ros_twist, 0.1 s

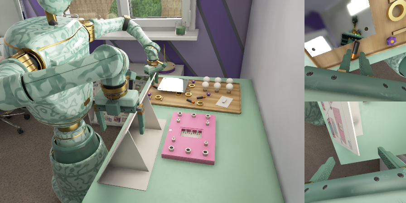R 508 -369 282, 0 1 -100, 100 3 0, 110. L 423 356 45, 1 -1 -100, -61 -80 0, 21. Base. Camera 744 -844 700, -23 81 -54, 97 24 -7

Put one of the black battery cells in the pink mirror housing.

right_twist: {linear: {x: 0.000, y: 0.000, z: 0.000}, angular: {x: 0.00, y: 0.00, z: 0.00}}
right_gripper: {position: 0.110}
left_twist: {linear: {x: 0.002, y: 0.002, z: -0.069}, angular: {x: 0.00, y: 0.00, z: 0.00}}
left_gripper: {position: 0.021}
cmd_vel: {linear: {x: 0.000, y: 0.000}, angular: {z: 0.00}}
